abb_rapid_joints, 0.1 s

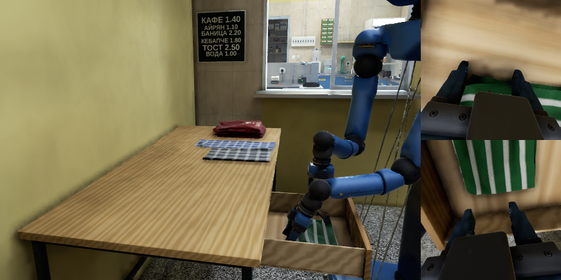R joints -35 10 103 -2 -111 -34, 417 15 802, 3 -1 -100, 93 -36 3, 56. L joints -5 12 75 11 -62 -22, 601 137 695, 42 -20 -89, -40 -92 2, 70. Torso joints 627. Base. Camera 1089 1189 1359, -19 -95 -25, -98 20 -2
T_ROB_R: MoveAbsJ [-35.2,9.6,102.6,-1.6,-111.5,-34.4], vmax, fine, tool0;
T_ROB_R: g_MoveTo 56.5;
T_ROB_L: MoveAbsJ [-4.6,12.3,75.1,10.7,-61.9,-21.6], vmax, fine, tool0;
T_ROB_L: g_MoveTo 70.4;
Set_torso [626.8];
Set_base [0.0,0.0,0.0];

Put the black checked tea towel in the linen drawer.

T_ROB_L: MoveAbsJ [-4.8,11.9,79.1,9.9,-66.2,-23.1], vmax, fine, tool0;
Set_base [-0.1,0.2,0.0];
